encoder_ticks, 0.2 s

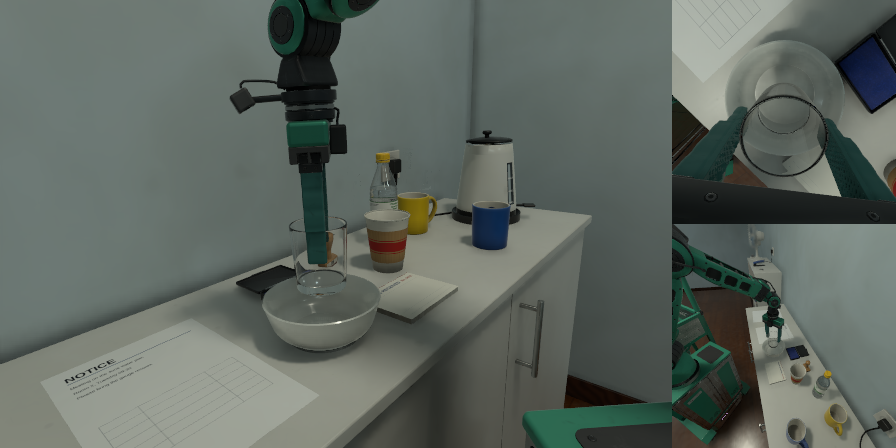R joints -37 24 24 107 16 50 140, 587 379 140, 0 -1 -100, 100 -5 0, 79. Camera 42 367 319, 96 -2 -27, -4 -100 -5
1630,2318,2325,3267,2233,2614,3636,79

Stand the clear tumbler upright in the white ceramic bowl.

1629,2330,2324,3274,2234,2596,3637,71
